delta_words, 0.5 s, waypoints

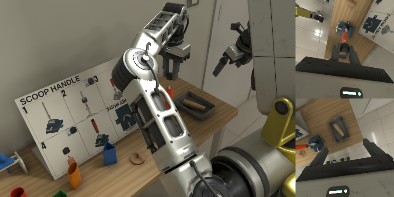R 305 515 862, -21 91 34, 84 -1 54, 110. L 79 480 762, 0 100 0, -77 0 64, 26. Base. Camera 769, 0 61 79, 100 0 0

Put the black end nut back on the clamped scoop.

R right 0 L down 32 away 1 close 11
